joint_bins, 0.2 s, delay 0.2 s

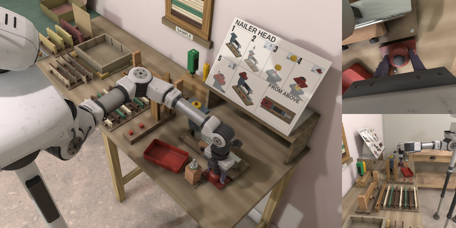R joints -21 88 102 98 93 78 98, 700 -242 39, 0 -1 -100, 8 -100 1, 53. Torso joints 675. Base. Camera 92 -714 1110, 44 55 -70, 78 -62 0

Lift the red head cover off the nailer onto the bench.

128 128 128 128 128 128 128 101 128 128 128 128
